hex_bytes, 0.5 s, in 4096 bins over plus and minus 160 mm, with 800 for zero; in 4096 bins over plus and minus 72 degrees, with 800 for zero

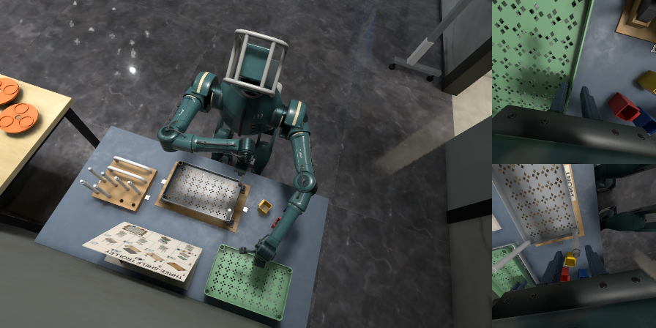R 90 1036 444, 1 100 0, 31 0 95, 42. L 179 1196 89, -1 100 1, 31 0 95, 26. Base. Camera 1949, 9 91 41, 99 -10 0

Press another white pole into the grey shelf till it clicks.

D2A5DD7788427FE9979E9800800800800800800C49800800800
